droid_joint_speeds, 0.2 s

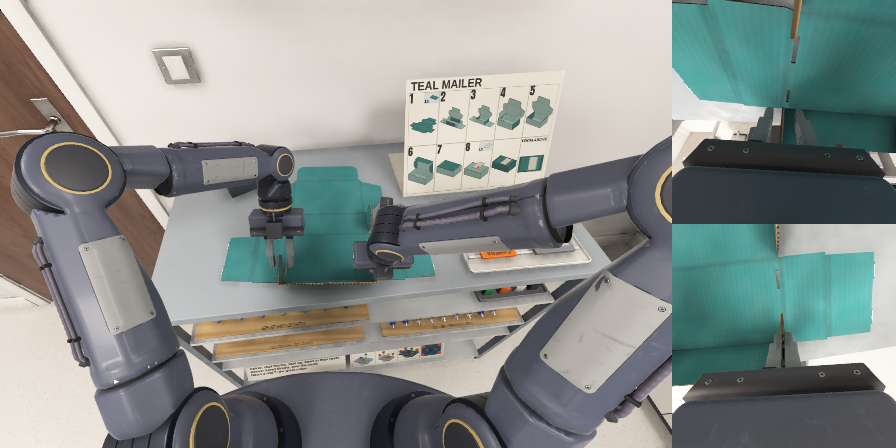R joints -10 25 20 126 -59 39 73, 384 -88 905, 28 1 -96, 2 -100 0, 2. L joints 8 47 29 91 -27 84 38, 400 123 903, -49 -1 -87, 3 -100 0, 30. Torso joints 487. Base. Head 0 52. Camera 47 0 1494, 61 0 -79, 0 -100 0

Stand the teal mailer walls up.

[0.35, 0.30, 0.28, -0.55, 0.76, 0.59, -0.86, 1.00, -0.13, 0.31, -0.11, -0.75, -0.15, 0.25, -0.21, 0.73, 0.000, 0.000, 0.000, 0.00, 0.00, 0.00]
